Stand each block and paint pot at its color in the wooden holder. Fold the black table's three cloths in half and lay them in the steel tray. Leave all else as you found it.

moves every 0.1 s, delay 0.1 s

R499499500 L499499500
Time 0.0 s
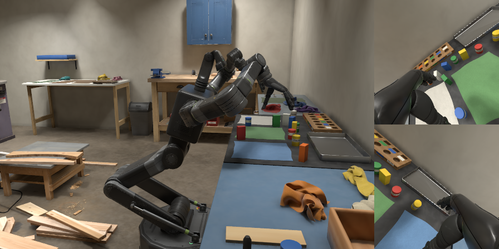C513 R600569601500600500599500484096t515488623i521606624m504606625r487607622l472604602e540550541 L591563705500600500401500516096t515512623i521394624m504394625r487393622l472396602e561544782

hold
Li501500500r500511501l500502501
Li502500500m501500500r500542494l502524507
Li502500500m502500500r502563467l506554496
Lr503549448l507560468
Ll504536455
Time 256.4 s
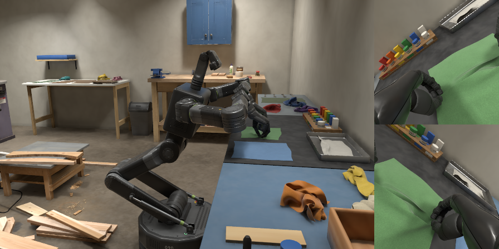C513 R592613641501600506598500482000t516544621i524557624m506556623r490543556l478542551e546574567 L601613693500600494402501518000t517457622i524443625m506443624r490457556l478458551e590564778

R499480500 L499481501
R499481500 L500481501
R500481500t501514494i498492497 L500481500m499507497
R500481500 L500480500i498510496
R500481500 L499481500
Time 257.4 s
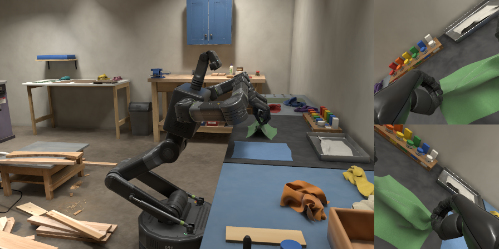C513 R592595642502600506598500483000t516544621i523557624m505554623r490543556l478542551e546565568 L601595693500600494402501518000t518456622i524443625m506447623r490457556l478458551e587555779

R500481500 L499481500
R499481500 L499481500
R500481500 L500481500
R499481500 L499481500
R499481500 L499481501
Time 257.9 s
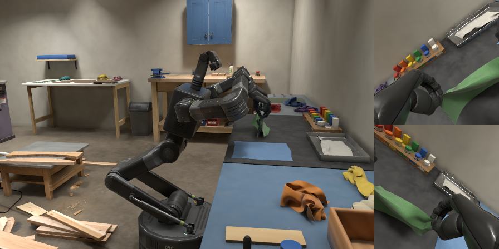C513 R592587641501600506598500482000t516544621i523557624m505554623r490543556l478542551e546561569 L601586693500600494402501518000t518456622i524443625m506447623r490457556l478458551e586551778

R499482500 L499482501
R499484500 L499484500
R499488500 L500488500
R500492500 L500492500
hold
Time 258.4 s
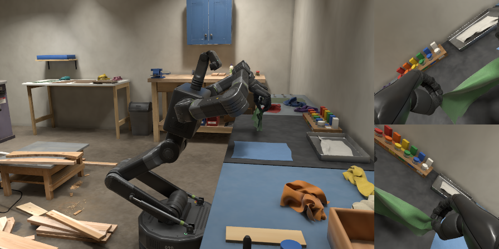C513 R592579641501600506598500482000t516544621i523557624m505554623r490543556l478542551e547557571 L601579693500600494402501518000t518456622i524443625m506447623r490457556l478458551e585548777

hold
hold
hold
hold
hold
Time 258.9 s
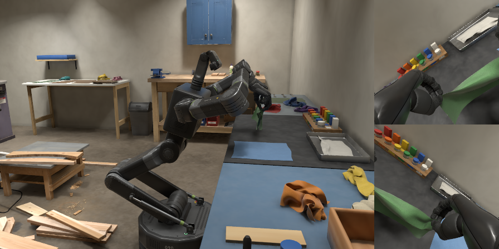C513 R592578641501600506598500482000t516544621i523557624m505554623r490543556l478542551e547557571 L601578693500600494402501518000t518456622i524443625m506447623r490457556l478458551e585548777

hold
hold
hold
hold
hold
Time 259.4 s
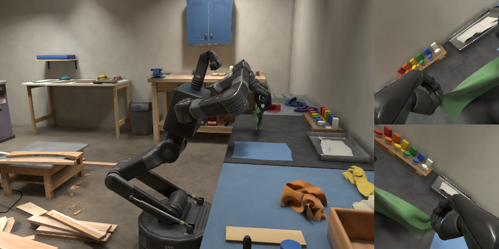C513 R592578641501600506598500482000t516544621i523557624m505554623r490543556l478542551e547557571 L601578693500600494402501518000t518456622i524443625m506447623r490457556l478458551e585548777

hold
hold
hold
hold
hold
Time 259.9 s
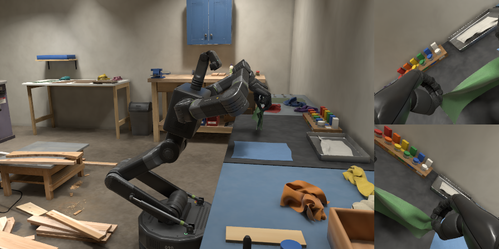C513 R592578641501600506598500482000t516544621i523557624m505554623r490543556l478542551e547557571 L601578693500600494402501518000t518456622i524443625m506447623r490457556l478458551e585548777

hold
hold
hold
hold
B501493500
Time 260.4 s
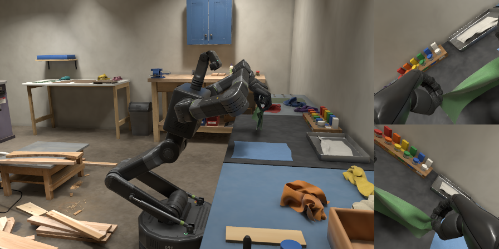C513 R592578641501600506598500482000t516544621i523557624m505554623r490543556l478542551e547557571 L601578693500600494402501518000t518456622i524443625m506447623r490457556l478458551e585548777

B503482500
B506468501
B508457501
B509447501
B510440501
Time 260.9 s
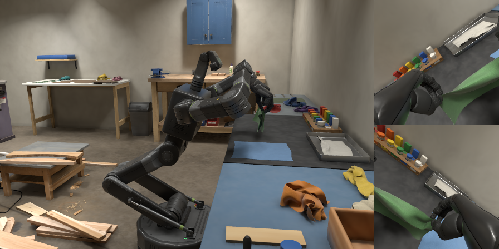C513 R592579624501600506598500483000t516544621i523557624m505554623r490543556l478542551e546557553 L601578676500600494402501518000t518456622i524443625m506447623r490457556l478458551e585548759

B511435501
B512434501
B511435501
B510440501
R498499501 B509449501
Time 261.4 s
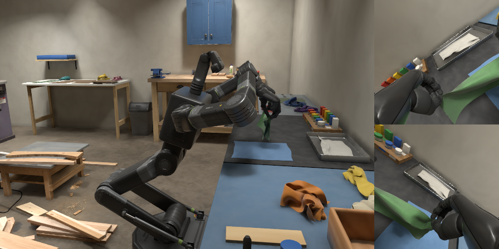C513 R591579594501600506599500483000t516544621i523557624m505554623r490543556l478542551e546557527 L600578645500600494402501517000t518456622i524443625m506447623r490457556l478458551e583548733

B507459501
B505471501
B503483500
hold
hold
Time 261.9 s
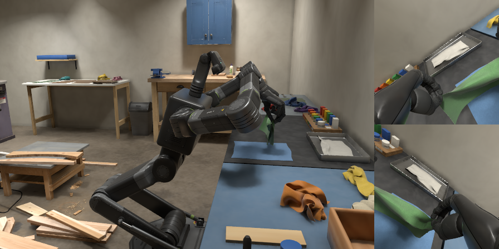C513 R590579577501600506599500483000t516544621i523557624m505554623r490543556l478542551e546556507 L599578629500600494401501517000t518456622i524443625m506447623r490457556l478458551e582548714

hold
hold
hold
hold
hold
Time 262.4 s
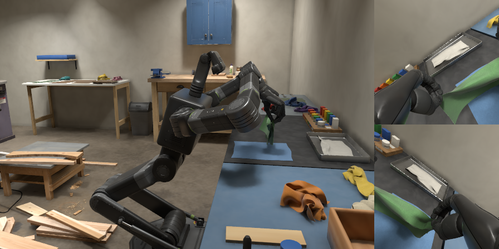C513 R590579578501600506599500483000t516544621i523557624m505554623r490543556l478542551e546557507 L599578629500600494401501517000t518456622i524443625m506447623r490457556l478458551e583548714

hold
hold
hold
hold
hold
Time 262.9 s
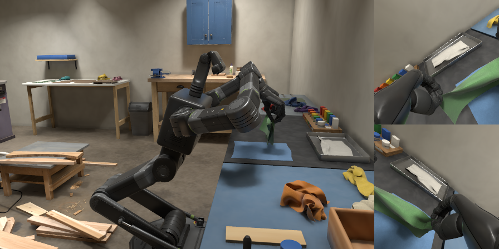C513 R590578578501600506599500483000t516544621i523557624m505554623r490543556l478542551e546557507 L599578630500600494401501517000t518456622i524443625m506447623r490457556l478458551e583548714

hold
hold
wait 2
R505498499500500499500 L505498500500500499500
R511497498500500498500 L512498499500500498500
R521497497499500497500 L522497498499500497500
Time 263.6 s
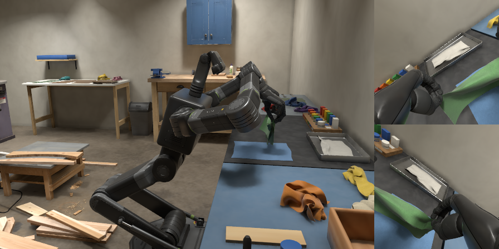C513 R592578578503600506599499483000t516544621i523557624m505554623r490543556l478542551e546557507 L601578629501600494401502517000t518456622i524443625m506447623r490457556l478458551e583548714

R528496497499500496500 L528496497499501496500
R534495496499501495500 L534495497499501496500
R537494495499501495500 L537494497499501495500
R538494494499501495500 L538494496499500495500
R538494495499500494500 L538494496499500494500e504503495
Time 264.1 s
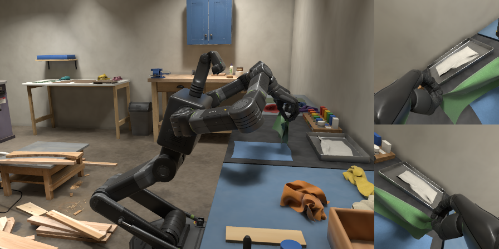C513 R607577576508600504598493483000t516544621i523557624m505555623r490543556l478542551e549558509 L616576628506600493402508518000t518456622i524443625m506447623r490457556l478458551e584551713

R537494495499501494500 L538495496499500494500e504502494
R537494495499501494500 L538495496499500494500e504502495
R537496494499501495500 L538496495499500495500
R537496493499500495500 L538495495499500495500
R536497493499500495500 L537497494499501495500
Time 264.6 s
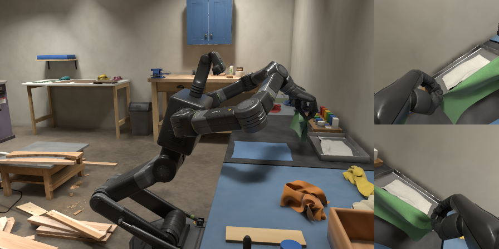C513 R627575573516599503597484482000t516544621i523557624m505555623r490543556l478542551e554559514 L637574626515599492403516518000t518456622i524443625m506447623r490457556l478458551e587552709

R537498493499500494500 L537498493498500495500
R537499493500500495500 L537499493498500495500
R537499492500500495500 L538499492499500495500e507505485
R537499492499500495500 L538499493499500495500e507503483
R537499493499500495500 L537498492499500495500e506503483
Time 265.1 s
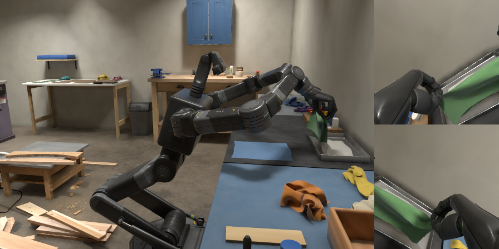C513 R644574570523597502596478482000t516544621i523557624m505555623r490543556l478542551e558560518 L653574623521597490404522518000t518456622i524443625m506447623r490457556l478458551e590555704

R537500493499500495500 L537499493499500495500e507505481
R537499492499500495500 L538500493499500495500
R537499492499500495500 L538499492499500495500
R537499493499500495500 L537499492499500495500
R537499493499500495500 L537498492499500495500
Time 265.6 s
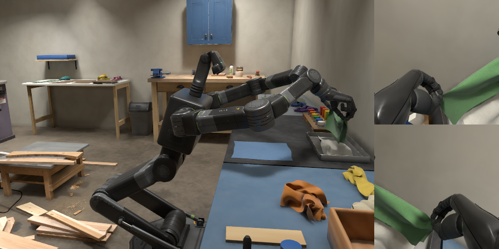C513 R664574566530595500594471483000t516544621i523557624m505555623r490543556l478542551e564561528 L674574619528595489406530518000t518456622i524443625m506447623r490457556l478458551e594557692

R535500493499500495500 L536500493499499495500
R529506494500500495500 L529506494498499495500
R521513496500500494500 L521513495498500494500
R511514497499501495500 L511514497e503508495
R504510500 L504511499499500497500e502506499
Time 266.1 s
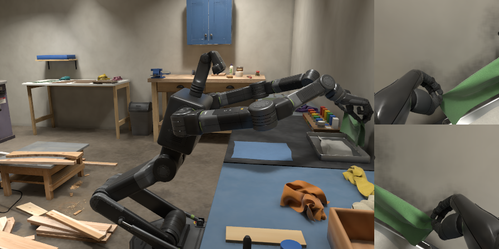C513 R677578564536593500592464483000t516544621i523557624m505555623r490543556l478542551e568563534 L687578616534593487409536518000t518456622i524443625m506447623r490457556l478458551e596560685

R500505500500500498500 L500503500500500498500
hold
L499499500500500499500
hold
hold
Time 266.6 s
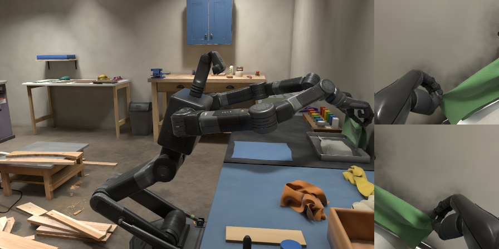C513 R678580564538592499591462483000t516544621i523557624m505555623r490543556l478542551e568565533 L688580616537592487409538517000t518456622i524443625m506447623r490457556l478458551e596561685

hold
hold
hold
hold
L498499500501500500500
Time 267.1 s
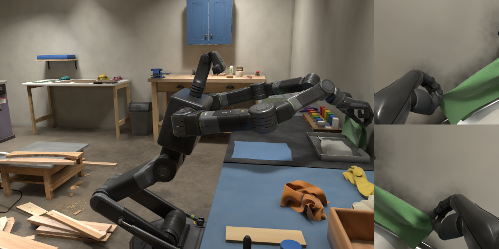C513 R678580564538592499591462483000t516544621i523557624m505555623r490543556l478542551e568565533 L688580616537592487409539517000t518456622i524443625m506447623r490457556l478458551e596561685

R499500500501500500500
R499503500502500499500 L499498500503500499500
R498505499503500499500 L499498500504500499500
R498506499503500499500 L499498499505500499500
R498505499504500499500 L498499498504500499500
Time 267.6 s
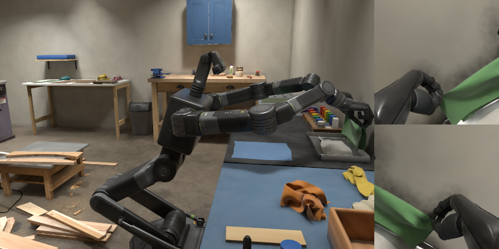C513 R678582563539592502591462482000t516544621i523557624m505555623r490543556l478542551e567567532 L688580616537592491410538519000t518456622i524443625m506447623r490457556l478458551e596561684

R499506500504500499500 L498499499504500499500
R499506500504500500500 L498500500504500499500
R499506500 L499502500502500500500
R499506500502500500500 L500506500499500500500
R499505499500500499500 L500508500497500500500
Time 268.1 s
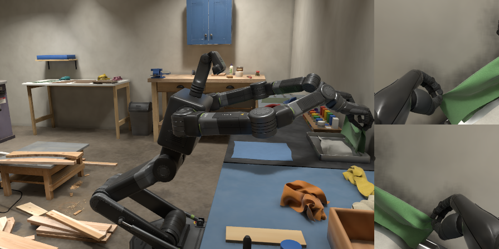C513 R678585563539592507591463480000t516544621i523557624m505555623r490543556l478542551e567569531 L688581616538592495410538521000t518456622i524443625m506447623r490457556l478458551e596560683

R500504499498500500500 L500508500497500500500
R500503499496500500500 L500508500497500501500
R500502500496500501500 L500508500497500501500
R499502499496500501500 L500508500497500501500
R500502500497500501500 L499506499497500500500
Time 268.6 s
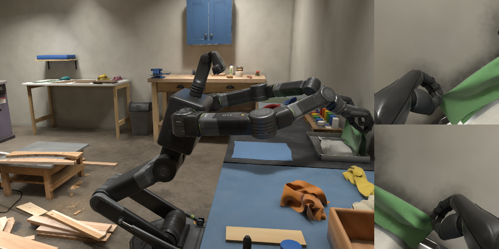C513 R678587563539592503591462481000t516544621i523557624m505555623r490543556l478542551e567570531 L688585616537592491410538519000t518456622i524443625m505447623r490457556l478458551e596563684

L499504499
R499500500499500500500 L499502500499500500500
hold
hold
R499499500 L498499500
hold
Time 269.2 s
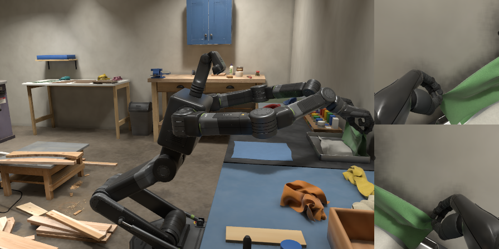C513 R679588562538592501591462482000t516544621i523557624m505555623r490543556l478542551e568570532 L689587615537592489409538518000t518456622i524443625m506447623r490457556l478458551e597565685

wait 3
R496499501 L497499501
R494499501499500499500 L494500501499500499500
R490500501 L490501502
R487500502499500498500 L487502503498500499500
R485501502499500498500 L486502503499500498500e499500511
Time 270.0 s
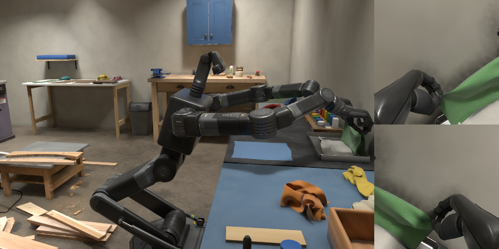C513 R676588563539592500591461483000t516544621i523557624m505555623r490543556l478542551e566570529 L686588616538592488410539518000t518456622i524443625m505447623r490457556l478458551e596566688

R484501503 L485502503499500498500
R485502502499500499500 L485502502499500498500
R485503503499500498500 L485504503499500499500
R486505503499500498500 L486506502499500498500
R486505503499500498500 L486505503499500498500
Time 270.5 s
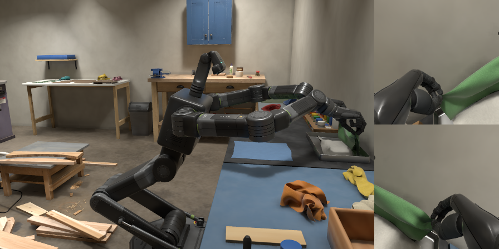C513 R671590564542591499589459483000t516544621i523557624m505555623r490543556l478542551e564571524 L681589616540591486411542517000t518456622i524443625m506447623r490457556l478458551e595566693

R486505502499500498500 L486505503500500498500
R486506503500500498500 L486506503500500498500
R486507502500500498500 L486507502500500498500
R487507503500500498500 L486508502499500498500
R487507502499500498500 L487507503499500498500
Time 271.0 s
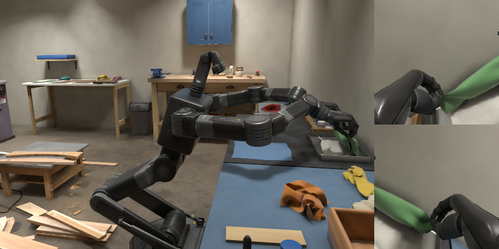C513 R665593565545589498588455483000t516544621i523557624m505555623r490543556l478542551e561574519 L675593618543589486412545517000t518456622i524443625m506447623r490457556l478458551e594568699

R487508503499500498500 L487507502499500498500
R487508502500500498500 L488508503500500498500e498504507
R488508502500500498500 L488509502500500498500e498504507
R488508502500500498500 L488509502500500497500e498505507
R488509503499500498500 L488509502
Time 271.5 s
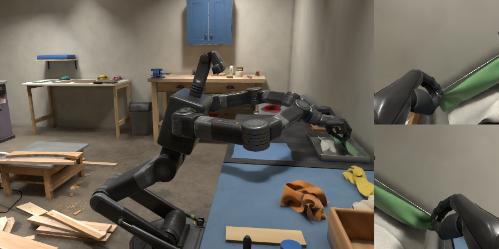C513 R659597566549587497586452484000t516544621i523557624m505555623r490543556l478542551e557578515 L669597619547587485414549516000t518456622i524443625m505447623r490457556l478458551e593571704

R489509502499500497500 L488509503500500498500
R489509503499500497500 L489508502499500497500
R489510502500500497500 L489510502499500497500
R489510502500500497500 L490511502500500497500
R490509502 L490509502500500498500
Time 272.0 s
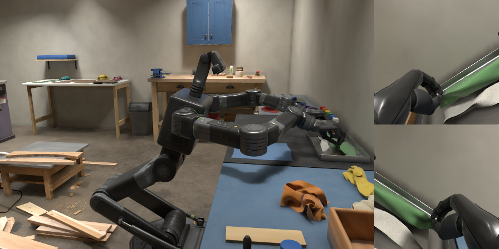C513 R654602567552585496584448484000t516544621i523557624m505555623r490543556l478542551e556581513 L664602620550585484416552515000t518456622i524443625m506447623r490457556l478458551e592574706

R492508502499500498500 L491508501500500498500
R494505502 L493505502
R496504500 L496503501500500499500
R497501500 L498501501
hold
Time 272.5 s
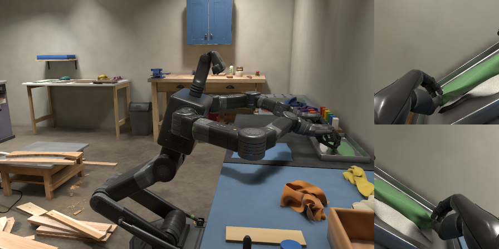C513 R651605568554584496582446485000t516544621i523557624m505555623r490543556l478542551e554584512 L661605620553583484418555515000t518456622i524443625m506447623r490457556l478458551e592577708

Ri498491497
hold
R499499500500500499500m500493497
hold
R499499500
hold
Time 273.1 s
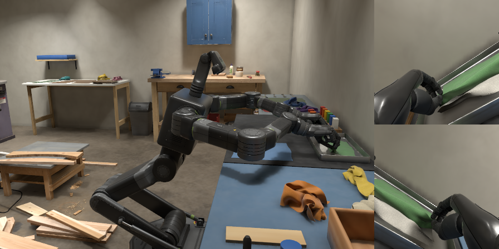C513 R651606568555583496582445485000t516544622i523557624m505554623r490543556l478542551e554584511 L661606620553583484418555515000t518456622i524443625m506447623r490457556l478458551e592578708

R501496500500500501500 L500496500
R503492499500500503500 L502492499500500502500
R506485499501500505500 L506486499501500505500
R509479498502500508500 L510479498502500508500e503481491
R512474498502500510500 L512474498502500510500e503476488
R513471497502500511500 L513471497502500511500e503475485
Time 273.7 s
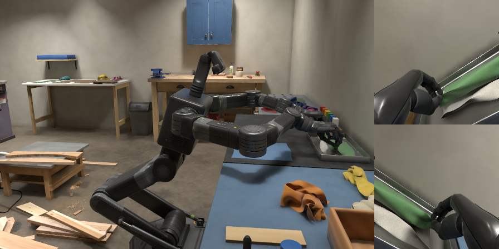C513 R653602567550587497585450484000t516544622i523557624m505554623r490543556l478542551e555580513 L663602620548586485415550516000t518456622i524443625m506447623r490457556l478458551e592574706

R512470497502500512500 L512470498502500512500
R511470498503500512500 L511470498502500512500
R509471499503500512500 L509471499503500512500
R507471499503500512500 L507472499503500512500
R503472499502500512500 L503472499503500512500
